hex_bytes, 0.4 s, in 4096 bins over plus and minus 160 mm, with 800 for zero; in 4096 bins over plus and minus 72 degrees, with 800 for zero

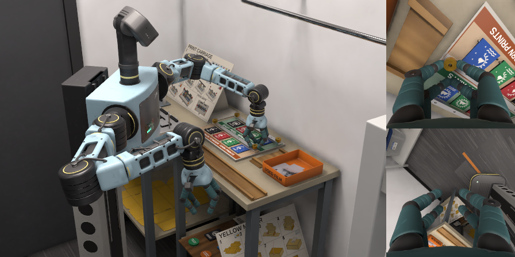R 14 827 1189, 17 98 -4, -96 17 23, 30, tips 19 -23 131, 19 23 131, -19 23 131, -19 -23 131. L 245 989 1872, 0 100 0, -93 0 36, 18, tips 19 16 130, 19 -18 131, -19 -6 127, -19 6 127. Base. Camera 1018, -1 44 90, 100 2 0

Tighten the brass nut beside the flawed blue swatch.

800800800800800800BA680080080080080080080080080080080080082A8817F97FF803429C4A80085381080079A8118007B9811800847811800800800
